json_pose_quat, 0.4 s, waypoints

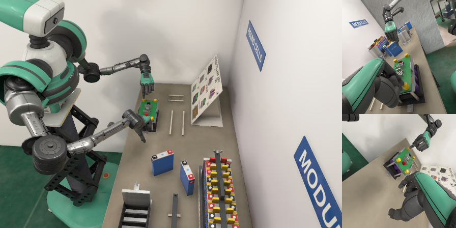R 428 -82 932, 25 3 -97, -12 99 0, 39, tips 15 9 124, 15 84 126, 6 44 74, -10 40 66, -22 39 60. L 382 241 915, 0 -36 -93, -24 90 -35, 0, tips 21 -44 80, 18 -45 123, 6 -44 74, -10 -41 66, -22 -39 60. Base. Camera 594 -916 1785, -4 76 -65, 100 6 1
{"right": {"position": [0.428, -0.082, 0.932], "rotation": [0.126, -0.058, 0.990, 0.006], "gripper": 0.039, "thumb": [0.015, 0.009, 0.124], "index": [0.015, 0.084, 0.126], "middle": [0.006, 0.044, 0.074], "ring": [-0.010, 0.040, 0.066], "little": [-0.022, 0.039, 0.060]}, "left": {"position": [0.382, 0.241, 0.915], "rotation": [0.021, 0.119, -0.975, 0.184], "gripper": 0.000, "thumb": [0.021, -0.044, 0.080], "index": [0.018, -0.045, 0.123], "middle": [0.006, -0.044, 0.074], "ring": [-0.010, -0.041, 0.066], "little": [-0.022, -0.039, 0.060]}, "base": [0.000, 0.000, 0.000]}

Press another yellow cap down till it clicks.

{"right": {"rotation": [0.125, -0.052, 0.991, 0.003], "gripper": 0.040, "ring": [-0.010, 0.040, 0.065], "little": [-0.021, 0.039, 0.060]}, "left": {"position": [0.380, 0.154, 0.928], "thumb": [0.021, -0.045, 0.081], "index": [0.018, -0.047, 0.124], "ring": [-0.010, -0.040, 0.067]}}
